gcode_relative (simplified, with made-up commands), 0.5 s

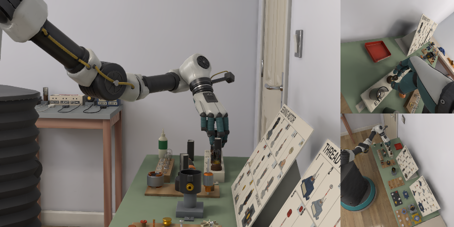R 594 -293 71, 0 0 -100, -35 -94 0, 21, tips 15 29 125, 24 65 126, 6 65 125, -10 40 66, -21 39 60. Base. Camera -418 -1202 357, 67 73 -15, 74 -68 1

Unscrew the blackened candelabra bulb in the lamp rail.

G91 G1 X-0.1 Y-0.1 Z0.6 A0.0 B0.0 C0.3 S9.6
M100 (thumb) 0.0 5.9 0.0
M100 (index) 0.4 -6.3 0.1
M100 (middle) 0.0 -4.8 0.1
